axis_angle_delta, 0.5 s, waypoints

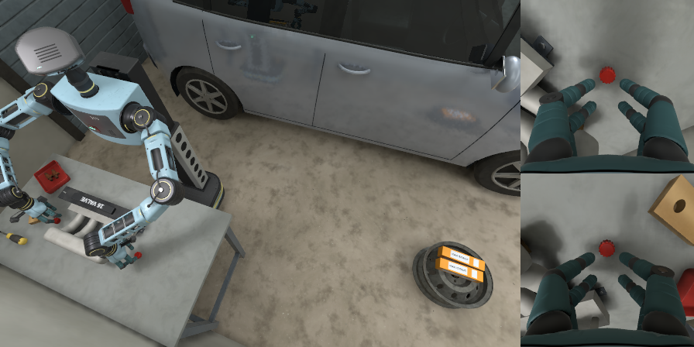R 479 -237 875, 0 0 -100, -36 -93 0, 31, tips 18 -24 131, 19 24 131, -19 24 131, -19 -24 131. L 518 214 875, 0 0 -100, 66 75 0, 32, tips 19 24 131, 19 -24 131, -19 -24 131, -19 25 131. Base. Camera 501 870 1950, -42 -21 -88, -33 94 -6

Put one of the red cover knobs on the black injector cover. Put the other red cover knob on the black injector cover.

right position: 0.0 0.0 -2.8; rotation: 0.87 0.48 0.13 0.4; gripper: 3.1; thumb: 0.0 0.0 0.0; index: 0.0 0.0 0.0; middle: 0.0 0.0 0.0; ring: 0.0 0.0 0.0
left position: 0.1 -0.1 -2.8; rotation: -0.14 -0.95 -0.28 0.2; thumb: 0.0 0.0 0.0; index: 0.0 -0.1 0.0; middle: 0.0 -0.1 0.0; ring: 0.0 0.0 0.0
